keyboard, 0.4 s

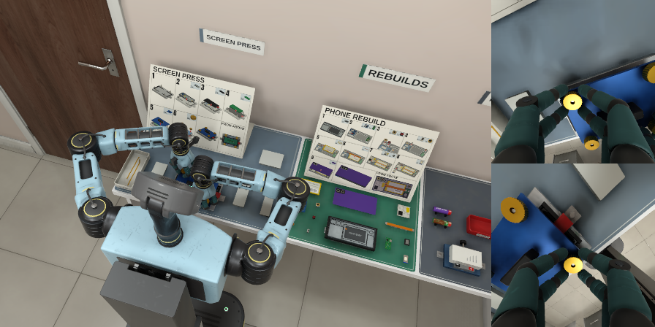R -102 1347 708, 0 100 0, 52 0 -86, 14, tips 19 -15 131, 19 15 131, -19 15 131, -19 -15 131. L -189 1347 839, 1 100 0, 80 -1 -60, 13, tips 18 15 131, 19 -15 131, -19 -15 131, -19 15 131. Base. Camera 1399, 3 84 54, 100 -3 0

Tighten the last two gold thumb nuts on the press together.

R> q47 x1 L> q47
